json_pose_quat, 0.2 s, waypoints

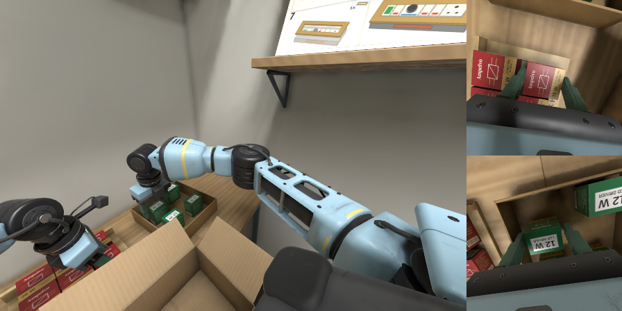R 667 -203 55, 10 1 -99, 17 -99 1, 67. L 591 -41 54, 4 -31 -95, -99 -12 0, 62. Base. Camera 182 -69 471, 59 -68 -44, -75 -66 0
{"right": {"position": [0.667, -0.203, 0.055], "rotation": [0.000, -0.995, -0.085, -0.051], "gripper": 0.067}, "left": {"position": [0.591, -0.041, 0.054], "rotation": [0.105, 0.740, -0.654, 0.117], "gripper": 0.062}, "base": [0.000, 0.000, 0.000]}

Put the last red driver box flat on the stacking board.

{"right": {"position": [0.668, -0.204, 0.052], "rotation": [0.001, -0.994, -0.092, -0.052], "gripper": 0.045}, "left": {"position": [0.592, -0.041, 0.054], "rotation": [0.104, 0.738, -0.656, 0.116], "gripper": 0.072}}
